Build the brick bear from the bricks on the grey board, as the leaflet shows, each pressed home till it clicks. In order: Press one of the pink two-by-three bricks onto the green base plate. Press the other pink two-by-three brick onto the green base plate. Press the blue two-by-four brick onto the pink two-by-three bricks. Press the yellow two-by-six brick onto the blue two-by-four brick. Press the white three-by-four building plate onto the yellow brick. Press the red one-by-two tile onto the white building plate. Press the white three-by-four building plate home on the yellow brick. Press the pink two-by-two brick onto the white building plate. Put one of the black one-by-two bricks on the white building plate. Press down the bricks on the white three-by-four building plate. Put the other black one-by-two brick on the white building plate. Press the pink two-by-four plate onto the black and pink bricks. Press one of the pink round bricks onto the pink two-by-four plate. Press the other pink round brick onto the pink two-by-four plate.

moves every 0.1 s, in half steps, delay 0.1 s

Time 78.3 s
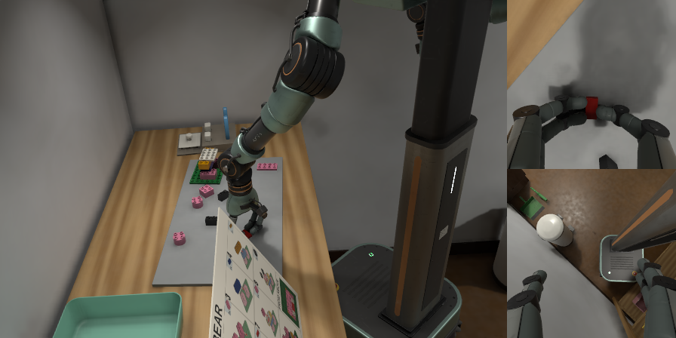C533 R634661606527594479431503428126t500425646i512574647m488574647e672588564 L478709490502600502425502434010t500515630i512487631m488488631e519587466

Lt500498497i500502498m500502498
hold
Lt500496498i500503499m500503499
L500494502m500504499
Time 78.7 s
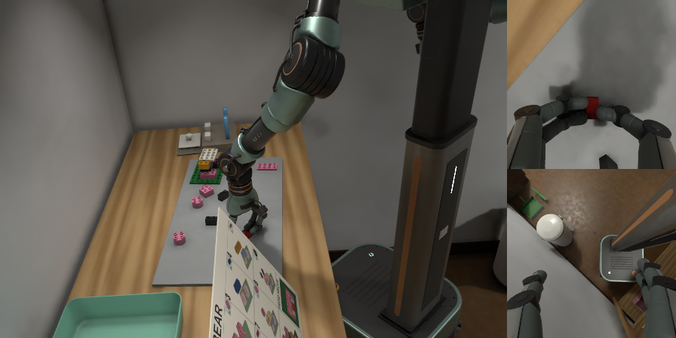C533 R633661606527594479431503428126t500425646i512574647m488574647e672588564 L478709490502600502425502434010t500515629i512488630m488488630e519587466

L500488502t500495498i500504499
L499472504m500505498
L498450508500502500500t500494497i500505498
L492436531500510500500
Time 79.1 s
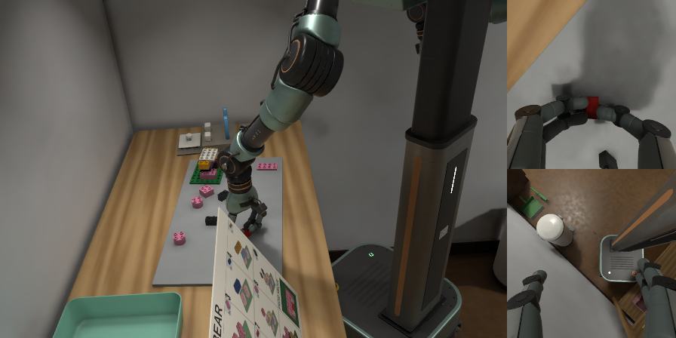C533 R634661606527594479431503428126t500425646i512574647m488574647e672588564 L478705490502600502425502434010t500515629i512488631m488488631e516581463

L481432567500522500500t500493496i500506497m500506497
L470442600500530500500
L463454621500536500500t500491496m500507497
L463466629500538500500
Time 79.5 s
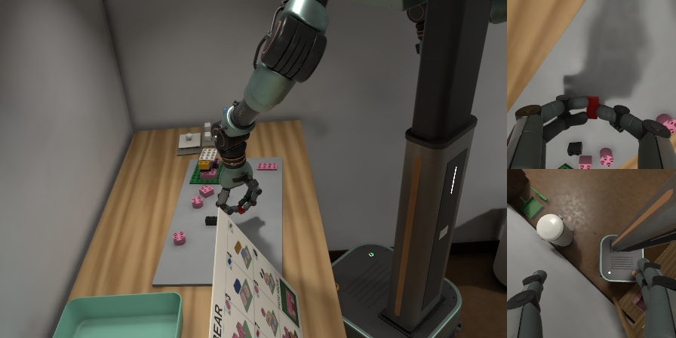C533 R633661606527594479431503428126t500425646i512574647m488574647e672588564 L472691509502600501413502450009t500515630i512488631m488488631e509579464

L463474629500540500500
L460480630500540500500
L460484630500540500500
L460488630500540500500
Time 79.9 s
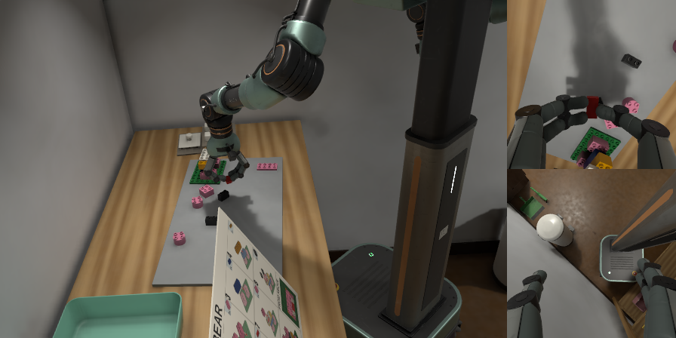C533 R633661606527594479431503428126t500425646i512574647m488574647e672588564 L465687532502600501404502473009t500514630i512488631m488488631e511598480

L460492632500540500500
L465496621500538500500
L470498600500532502500
L479502573500522502500
